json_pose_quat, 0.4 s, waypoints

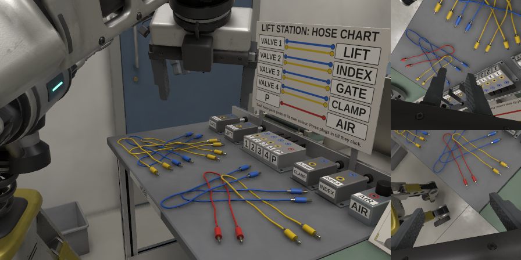R 358 -206 319, 10 51 -85, 96 -28 -5, 100. L 369 284 267, 18 -30 -94, 63 77 -12, 30. Base. Camera 287 -673 431, 12 94 -33, 99 -12 0
{"right": {"position": [0.358, -0.206, 0.319], "rotation": [0.183, -0.774, -0.572, -0.201], "gripper": 0.100}, "left": {"position": [0.369, 0.284, 0.267], "rotation": [0.138, 0.323, 0.929, -0.113], "gripper": 0.030}, "base": [0.000, 0.000, 0.000]}

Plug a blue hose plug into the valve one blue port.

{"left": {"position": [0.382, 0.384, 0.187], "rotation": [0.131, -0.051, 0.990, 0.004]}}
